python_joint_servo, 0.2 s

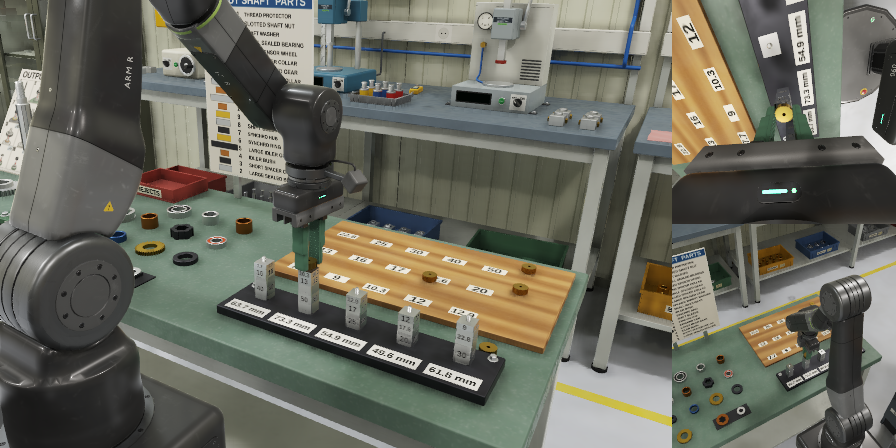R joints 3 25 109 0 47 94, 418 -85 94, 0 0 -100, -99 13 0, 23. Torso joints 381. Base. Camera -263 -513 468, 81 45 -37, 50 -87 2
arm.servo_j([0.059, 0.431, 1.894, 0.006, 0.817, 1.639])
arm.gripper.move(0.023)
torso.move(0.381)
base.move(0.000, 0.000, 0.000)

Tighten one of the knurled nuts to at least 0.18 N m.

arm.servo_j([0.059, 0.430, 1.893, 0.006, 0.818, 2.057])
arm.gripper.move(0.000)
